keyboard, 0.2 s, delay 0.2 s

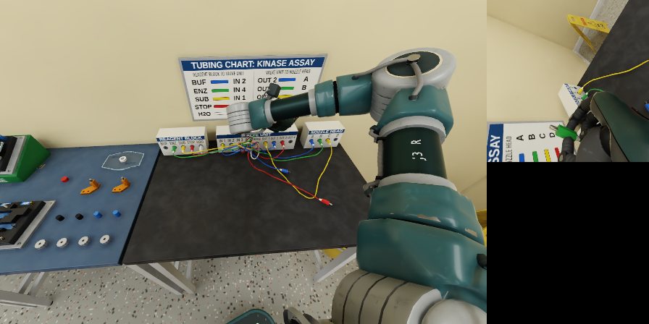R 146 301 553, 31 0 95, 79 55 -26, 0, tips 16 36 105, 18 57 108, 7 45 63, -10 43 56, -22 42 51. Base. Head -24 46. Camera 598, 0 72 69, 100 0 0

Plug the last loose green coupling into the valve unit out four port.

> a3 r3 l1
